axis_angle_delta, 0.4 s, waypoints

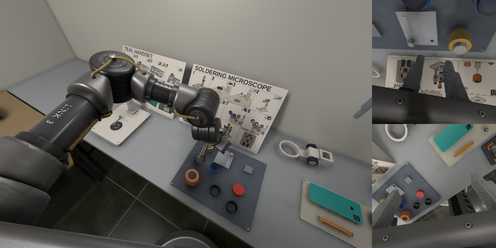R 390 -410 1170, 0 0 -100, -77 -64 0, 110. L 496 -81 900, 38 -31 -87, 63 77 0, 30. Base. Head 7 48. Camera 128 9 1426, 66 8 -75, 12 -99 0

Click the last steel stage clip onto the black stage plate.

right position: 0.0 0.1 0.0; rotation: 0.50 0.74 0.44 0.1
left position: 0.4 -6.3 -3.3; rotation: -0.62 -0.41 0.67 1.5
base: 0.0 0.0 0.0
